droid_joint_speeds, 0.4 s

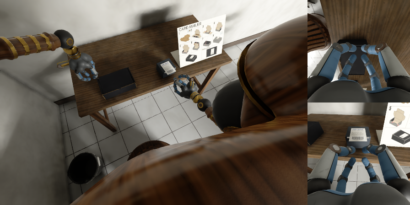R joints -32 -48 35 114 60 -1 101, 487 -449 875, 95 0 -30, -21 -71 -67, 36, tips 0 -28 179, 27 0 179, 0 28 179, -28 0 179. L joints 22 93 -119 81 98 -62 -83, 752 94 968, 0 0 -100, 75 66 0, 29, tips 0 25 179, 24 0 178, 0 -24 179, -24 0 178. Torso joints 460. Base. Camera 88 -30 1682, 37 -20 -91, -47 -88 0

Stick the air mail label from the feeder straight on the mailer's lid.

[0.11, 0.26, 0.08, -0.04, -0.08, -0.27, -0.04, 0.81, 0.000, 0.000, 0.000, 0.000, 0.000, 0.000, 0.000, 0.000, 0.000, 0.000, 0.000, 0.000, 0.00, 0.00, 0.00, 0.00, 0.00, 0.00, 0.00, 0.85, 0.000, 0.000, 0.000, 0.000, 0.000, 0.000, 0.000, 0.000, 0.000, 0.000, 0.000, 0.000, 0.000, 0.000, 0.000, 0.000]
